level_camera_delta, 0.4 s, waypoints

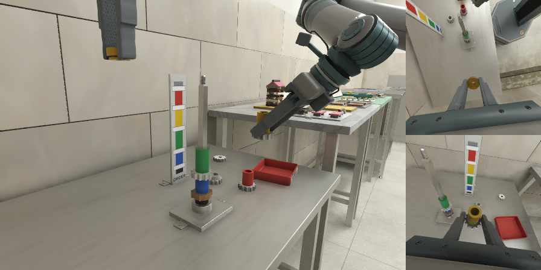R 145 120 570, -53 71 47, 66 0 75, 48. L -124 -36 377, 0 100 0, 73 0 -68, 33. Base. Camera 318, 0 23 97, 100 -1 0

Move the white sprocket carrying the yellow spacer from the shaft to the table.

R530620510500499500490 L501500500500500500468 B500500500
